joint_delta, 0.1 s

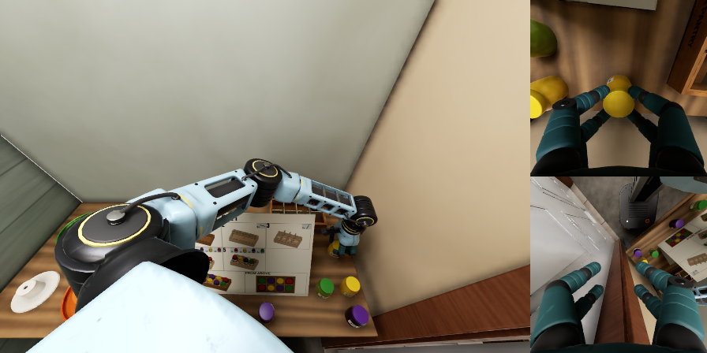R joints 19 132 25 131 -30 92 134, 261 -230 497, 0 0 -100, 0 100 0, 45, tips 19 -31 131, 19 30 131, -19 30 131, -19 -30 131. L joints 70 9 -99 63 -103 70 101, 504 25 65, 0 0 -100, 73 68 0, 23, tips 18 20 130, 19 -19 130, -19 -18 130, -19 19 131. Torso joints 842. Base. Head 40 45. Camera 114 52 706, 54 45 -71, 64 -77 0

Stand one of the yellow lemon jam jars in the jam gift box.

R500500500500500500500499t500500500i500500500m500500500r500500500 L506505502511502506504485t500493498i500511496m500513496r500486495 B500500500
